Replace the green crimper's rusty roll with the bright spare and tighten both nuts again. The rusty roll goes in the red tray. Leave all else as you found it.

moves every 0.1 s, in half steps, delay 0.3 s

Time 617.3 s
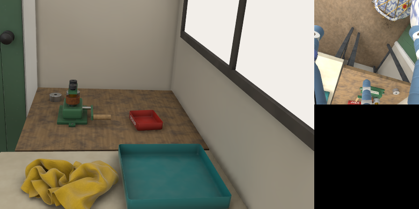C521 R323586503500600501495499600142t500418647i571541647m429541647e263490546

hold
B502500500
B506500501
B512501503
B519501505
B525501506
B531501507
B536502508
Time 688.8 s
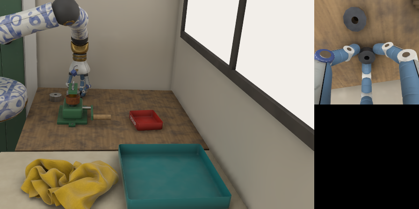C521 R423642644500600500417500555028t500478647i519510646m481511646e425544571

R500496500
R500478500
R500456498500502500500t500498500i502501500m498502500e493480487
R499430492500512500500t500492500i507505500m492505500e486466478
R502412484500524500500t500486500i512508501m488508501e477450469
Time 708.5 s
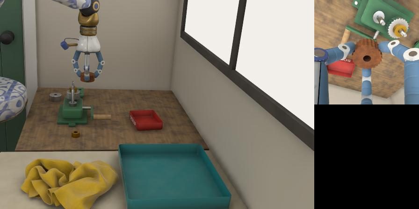C521 R446601578500600500489500599045t500471646i527515646m473516646e393518518

R625532502498514498500e574564553
R619548502498514496500
R611560501498516496500
R589572500498516496500
R564578501498514496500
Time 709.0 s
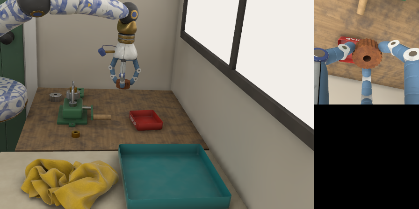C521 R479606579498600500503500600045t500471646i527515646m473516646e413532530

R536568500498514496500
R516550500498514498500
R506526501
R502508500500502498500
hold
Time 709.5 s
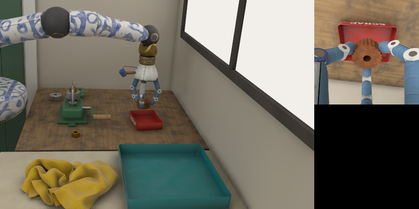C521 R497624580499600500516500599045t500471646i527515646m473516646e426549542

hold
R500514504500502498500e503512494
R499532508500504498500
R499548506500504500500
R500548502
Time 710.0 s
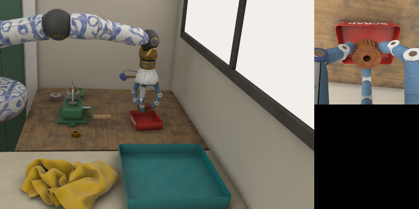C521 R498627580500600500518500598045t500471646i527515646m473516646e426551543

R500542500
R500528500
R498516500
hold
hold
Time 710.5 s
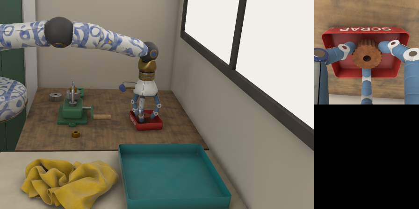C521 R498639581500600500520500598045t500471646i527515646m473516646e428557543

hold
R500504500t500506498i491496497m508495497
Rt500501500i499500500m501500500
Rt500499500i501500500m499500500
Rt500498500i501501500m499501500
Rt500498500i502501500m499501500
Rt500497500i502501500m498501500
Ri502501500m497502500
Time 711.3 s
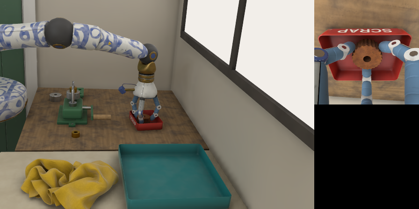C521 R497640581500600500520500598048t500470646i528516646m472516646e428558543

hold
Rm497502500
Rm497502500
R500482500m496502500
R500448500
R494422501500498500500t500495500i503502500m495503501
R483408508500492500500i504502500m497501501e483452490
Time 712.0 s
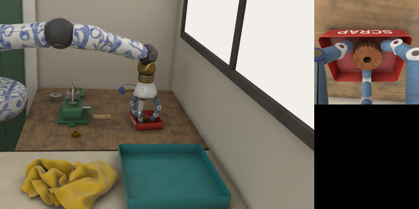C521 R497640581500600500520500598053t500466646i531518646m471517646e428558543

R462410518500488500500t500496500
R436416529500486502500t500498500
R415428538500486502500
R402442545500486502500e459434475
R396456546502486502500e458442477
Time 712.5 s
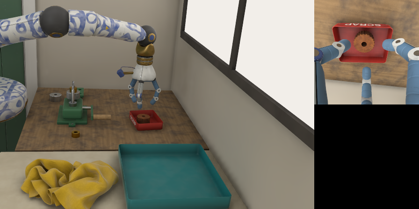C521 R494621582501600500516500599063t500461646i534519646m465520647e424547541

R392468548502486502500e462448483
R389476551502486502500e465454490
R387482551500488502500e468458496
R389492551500488502500
R387498551502486504500
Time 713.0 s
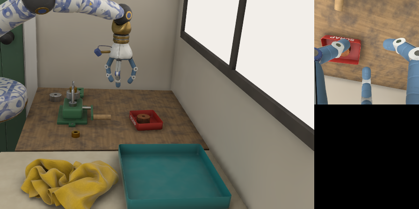C521 R469607593501600500503500600064t500460646i534520646m465520647e414529535

R385504553502486504500
R387512553502486502500e486478518
R387520553502486502500e493484525
R389526551502486502500e498486532
R391538550502490502500e505490543
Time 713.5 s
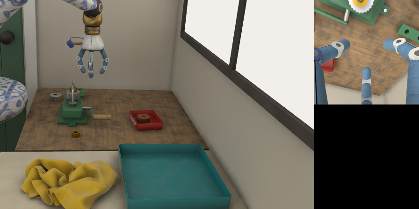C521 R443605605501600500492500600064t500460646i534520646m465520647e405519536

R396550548
R413562542
R432570532
R455566521
R477552511
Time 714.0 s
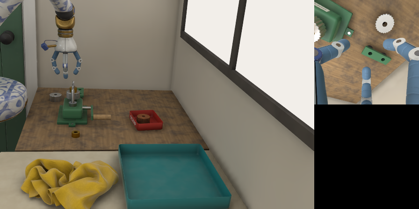C521 R412614619501600500482501598064t500460646i534520646m465520647e405514547

R490534503
R496516502
R500504500
R500500500500498500500
hold
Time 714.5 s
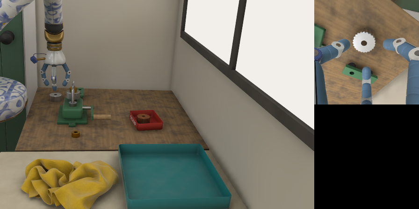C521 R401629624500600500482500598064t500460646i534520646m465520647e409517559

hold
R505518495e512514499
R507538491
R505546493
R500540496t500502500i498499500m503499500
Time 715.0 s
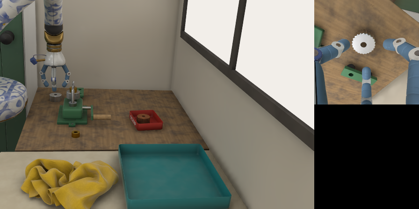C521 R401629624500600500481500598064t500460646i534520646m465520647e409517560

R498530498t500505500i496498500m505498500
R500520500i496498500m505497500
R500510500t500505500i496498500m505497500
Rt500504500i496498500m505497500
Rt500504500i496498500m505497500
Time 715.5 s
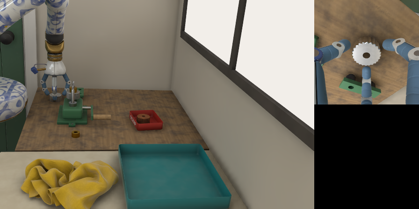C521 R402639622500600500481500598060t500462646i533519646m467519647e414522562

Rt500504500i496498500m505497500
Rt500499500i499499500m500500499
Rt500504499i494497498m507496497
Rt500510497i488493496m513492495
Rt500514495i483490493m518490493
Rm517490493
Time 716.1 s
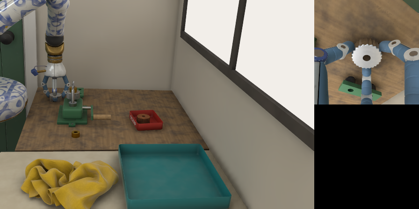C521 R402640622500600500481500598048t500468647i528516647m473516647e414523563

hold
Rt500512496
hold
R500496500
R500484500
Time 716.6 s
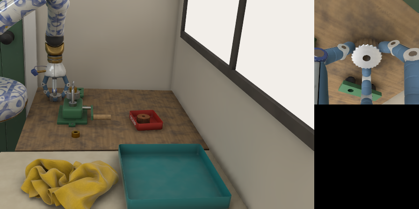C521 R402640622500600500481500598045t500470646i527515646m474515646e414523563

R500466500
R503438494e476472463
R507414489e464464445
R515398474e454458428
R525394459e447462415
R537404440
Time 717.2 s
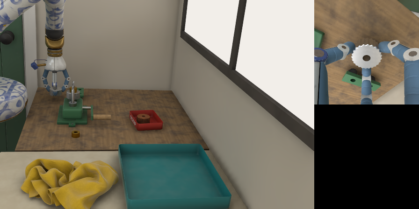C521 R402631622500600500481500598045t500470646i527515646m474515646e411520560

R547418427
R554434416
R557450408e462516409
R562466403
R562480401
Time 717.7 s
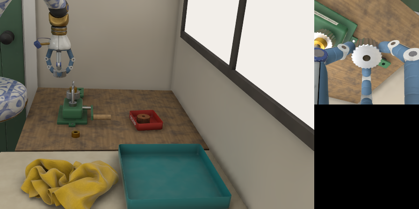C521 R411607608501600501481499598045t500470646i526515646m474515646e398511537

R557494410
R549506423498502500500
R535516446
R522520466
R510512487
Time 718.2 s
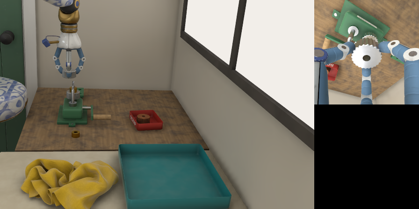C521 R426601584500600501481499598045t500470646i526515646m474515646e389516516

R502504496
hold
R500498500
hold
R500500500
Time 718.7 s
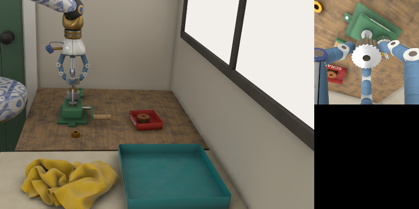C521 R430605578500600500482500598045t500470646i526515646m474514646e388519512

R500506500
R500520500e512512497
R500534500
R500544500
R500546500
R500548500
R500548500
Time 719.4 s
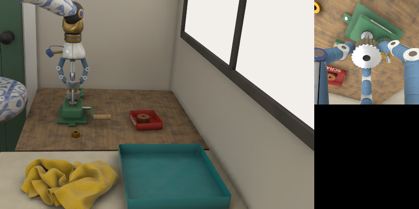C521 R430609578500600500482500598045t500470646i526515646m474514646e390521512

R500540500
R500530500
R500514500
R500504500m517492494
hold
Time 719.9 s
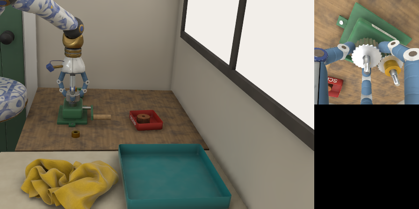C521 R430622578500600500482500598045t500470646i526515646m474515646e395525513

hold
R500502498t500506498i492495497m509496497
Rt500499500i499500500m500499500
Ri501500500m499500500
Rt500498500i501500500m499500500
Rt500498500i502501500m499501500
Rt500497500i502501500m498501500
Rt500498500
hold
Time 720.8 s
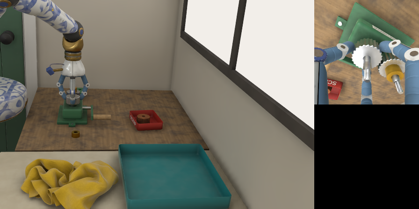C521 R430624578500600500482500598048t500468646i528516646m473516647e396525513

R500488500m498501500e496500498
R500468500t500499500e489494495
R498450500i501501500e480486498
R498440502e474480497
R500436500
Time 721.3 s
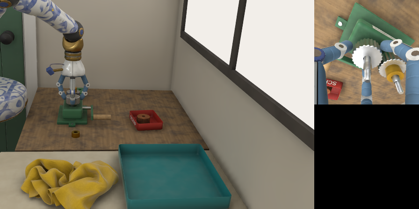C521 R430623578500600500482500598053t500465646i530517646m470517647e396525513

R502436500
R506444485t500504500i496497500m505497500
R513458455
R521478426t500504500e464514460
R527498405t500504500i496498500m503498500e465526452
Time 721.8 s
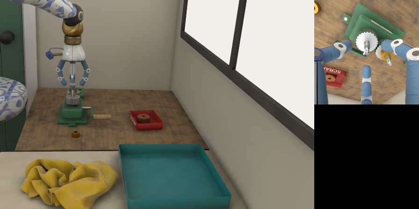C521 R430608578501600500482500598056t500464646i531518646m469518647e389520512

R530520399t500501500i498499499m502499499e471532454
R530540401t500504499i494497498m507496498e479534459
R524558412498500500500t500499500i499500500m501499500e488538464
R521574424t500504499i495497499m505497499e498542470
R516582446t500500501i501501501m498501501e509542477
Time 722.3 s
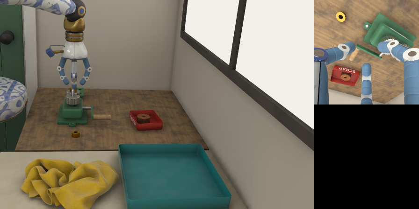C521 R436604559500600501482499598043t500470646i526515646m475514647e380524502

R510582465t500502500i498499500m502499499e514538484
R506568483t500499501i502501501m497502501e515530490
R503550492498500500500e515522496
R500532498e510514497
hold
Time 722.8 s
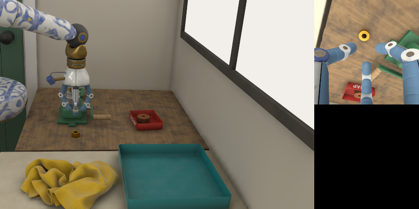C521 R441623542500600501482499598037t500472646i523513646m478512646e380535494

R500502500
hold
R500500500
hold
R500504500
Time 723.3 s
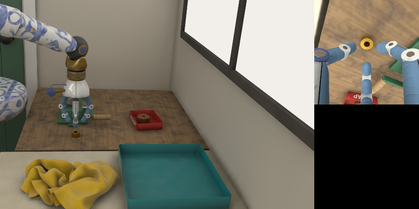C521 R441630541500600500482500598040t500472647i524514646m476514647e382538493

R500526500
R500548502t500503500i498499500m502499500
R498554502t500505500i496498500m504498500
R498544502t500505500
R498526500t500505500i496498500m504497500
Rt500505500i496498500m504497500
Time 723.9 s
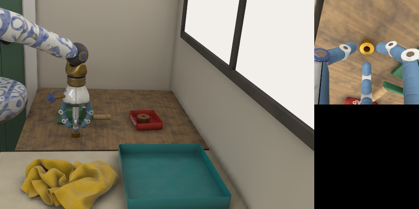C521 R441637541500600500482500598038t500473647i523513646m477513647e384541493

Rt500505500i496498500m504497500
Rt500505500i496498500m505498500
Rt500500499i499499500m501500500
Rt500504498i495497498m506497497
Rt500508496i490494495m511493494
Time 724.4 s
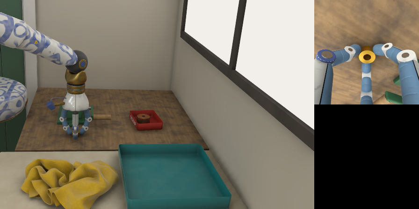C521 R441642541500600500482500598025t500480647i518511646m482510647e386543493

Rt500512495i486492492m514491492
R500496500e498504498
R500484500m513493493e494498497
R500468500e490486501
R500440504e483468506
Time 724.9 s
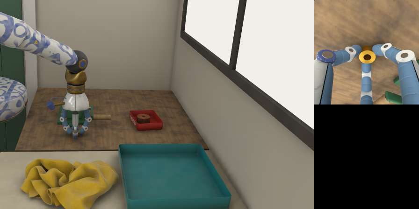C521 R441642541500600500482500598022t500482646i517510646m483509646e386543493

R499416510e477456509
R493398523e476448517
R487394541e479448522
R483402560
R477414578
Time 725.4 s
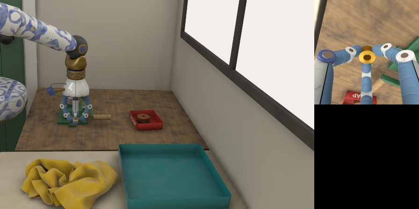C521 R440627543500600500482500598022t500482646i516510646m483509646e382538494

R473434595
R470454601e525466543
R472476597e533478542
R474494588e536484540
R480510564
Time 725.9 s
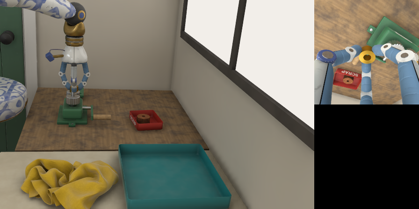C521 R435607558500600499482501598022t500482646i516510646m483509646e381524502

R489516539
R496514518
hold
R498500500
hold
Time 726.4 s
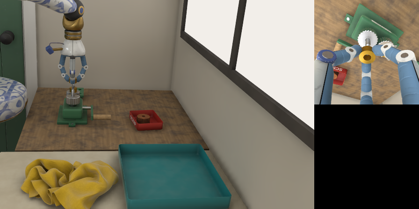C521 R430606578500600499482501598022t500482646i516510646m483509646e388520512

hold
R500504498
R500508496
R502520498
R502532500
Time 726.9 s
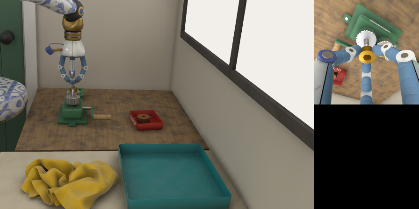C521 R430606578500600500482500598022t500482646i516510646m483509646e389520512

R500542500
R500544500
R498538500
R500528500
R500514500
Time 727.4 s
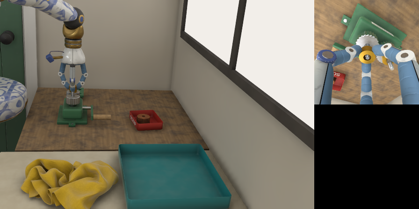C521 R430614578499600500482500598022t500482646i516510646m483509646e391522512

R500504500
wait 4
R500500498
hold
hold
R500502500t500507497i491494495m510495495
Rt500502499i497498499m504498499
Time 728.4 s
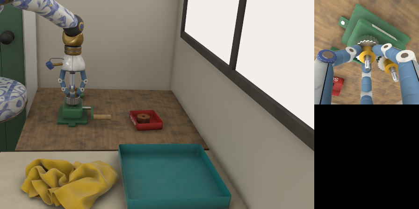C521 R430619578500600500482500598022t500482646i516510646m483509646e394523513

Rt500499500i501500500m499500500
Rt500499500i501501500m499501500
Rt500498500i501501500m498501500
Rt500498500i502501500m498501500
Rt500494500i504502500m495502500
Rt500493500i505503500m495503500
Rt500493501i506503501m495503501
Rt500498500i506502501m495503501
R500496500i505502501
R500476500t500501500m496503501e491496493
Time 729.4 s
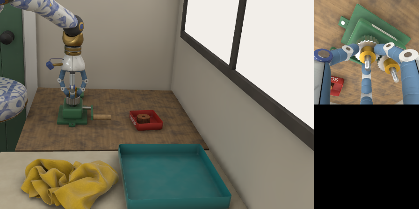C521 R430619578500600500482500598032t500476646i520512646m479511646e394523513

R500452500i499500501m500501501e481488492
R500436500i497499500m502499500e472482495
R499434506t500495500i501501500m498501500e476480501
R496442534t500490500i507504500m493504500
R494458566t500485500i512507500m488507500
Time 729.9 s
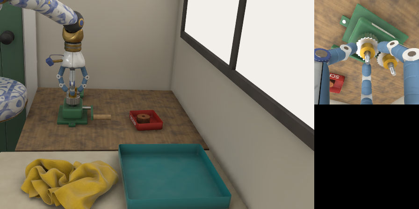C521 R430614577500600500482500598041t500474646i526515647m475515647e392522512

R493478594500500500500t500483500i515508500m485508500
R491492610t500485500i514508500m486508500
R490504616e556496585
R489514615e558506587
R491528612e556512589
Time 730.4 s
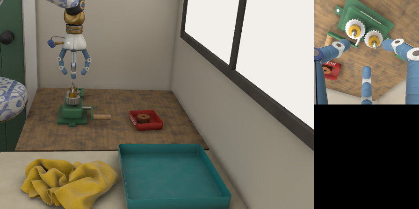C521 R429602589500600499482501598066t500458647i535520647m465520647e393517520

R491538610t500499500e554518593
R492554602e550528590
R492566588502500498500e547536582
R494574566e541540565
R497572542e531538548
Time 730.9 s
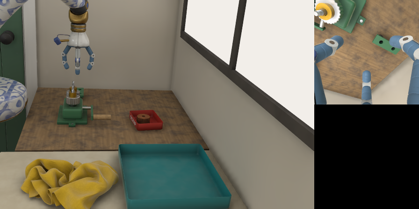C521 R426607619500600499482501598086t500449647i544525647m456525647e408518545

R499562522
R499546510
R500522502
hold
R500500498
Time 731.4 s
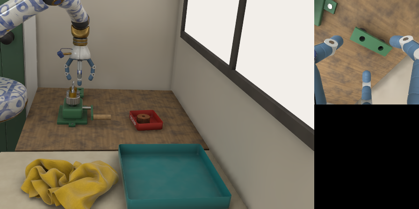C521 R425623634500600499482501598086t500449647i544525647m456526647e417528561

hold
R500504500
R500526500
R500550500t500502500i498499500m502499500
R500556502t500504500i495497500m505497500
